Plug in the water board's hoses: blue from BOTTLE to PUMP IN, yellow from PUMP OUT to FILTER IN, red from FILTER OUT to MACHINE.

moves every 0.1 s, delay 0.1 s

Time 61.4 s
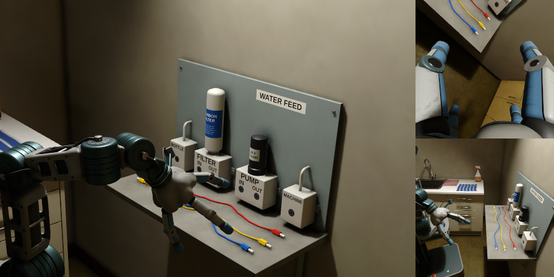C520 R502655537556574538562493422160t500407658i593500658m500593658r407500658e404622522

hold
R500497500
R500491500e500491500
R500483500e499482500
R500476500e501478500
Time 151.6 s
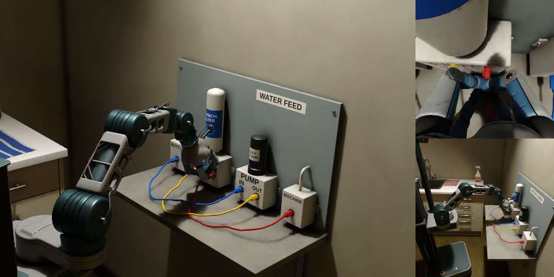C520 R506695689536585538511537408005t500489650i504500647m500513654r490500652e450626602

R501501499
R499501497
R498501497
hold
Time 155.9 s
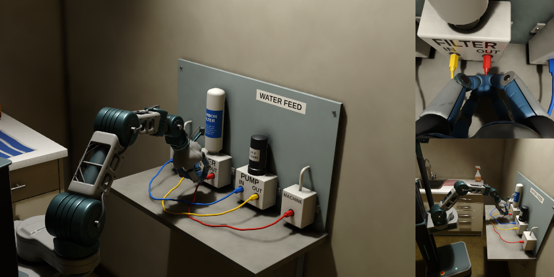C520 R499695683538583540511539409001t500491659i512500659m500511657r487500659e443623595

R500500500i490500498m500494500r509500499
Ri489500498m500493499r510500498
Ri490500497m500491498r511500497
Rt500521488i470500481m500475484r529500482
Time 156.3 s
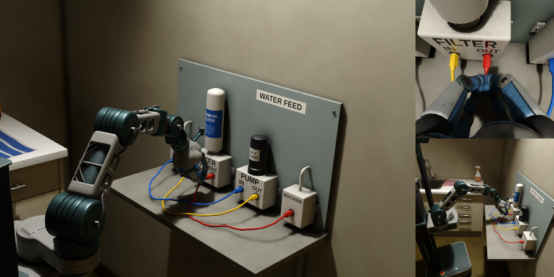C520 R499695683538583540511539408000t500491661i512500662m500510660r488500662e443622595

Rt500536473i450500456m500454460r549500457
R498497498i451500455m500455459r549500456
R492488493502500499500t500514487i474500477m500478479r526500477
R485478486503500498500t500483498i511500494m500513496r489500494
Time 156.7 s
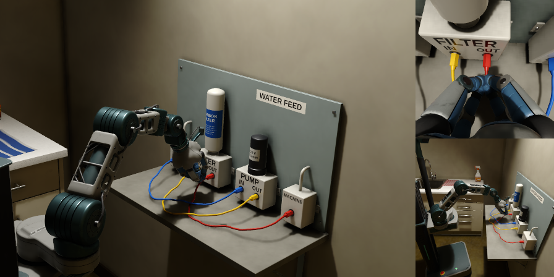C520 R498693682538583541511540409000t500493659i510500660m500508658r490500660e442621593

R479469480503500497500t500466500i529500497m500532499r471500497
R476466478503500496500t500471501i529500500r471500500
R477467479503500497500t500481500i522500501
R480472481503500498500e486479473
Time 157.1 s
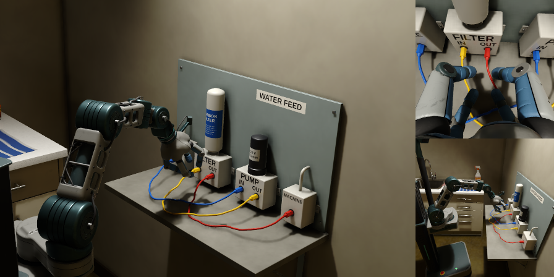C520 R490681674542579545513543411052t500463658i534500658m500534657r465500657e435614583

R485479486502500498500r497500500e492482479
R490486491e496489486
R495493496
R499498499
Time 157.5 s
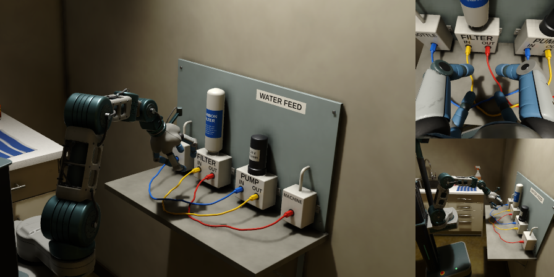C520 R484673668544577547514546412061t500460658i540500657m500540658r460500658e430607573

R500500500500500500500
hold
R500500500
hold
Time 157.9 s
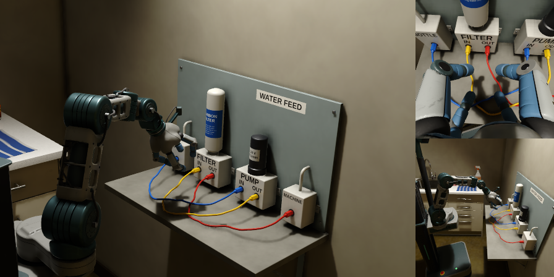C520 R484673668544576547514546412061t500460658i540500657m500540658r460500658e430607573

hold
hold
hold
hold
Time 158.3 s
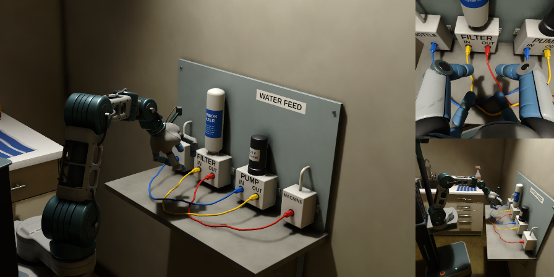C520 R484673668544577547514546412061t500460658i540500657m500540658r460500658e430607573

hold
hold
hold
hold
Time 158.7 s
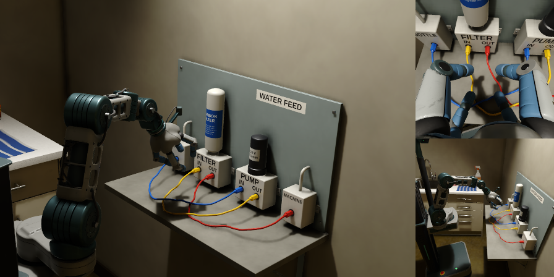C520 R484673668544577547514546412061t500460658i540500657m500540658r460500658e430607573

done
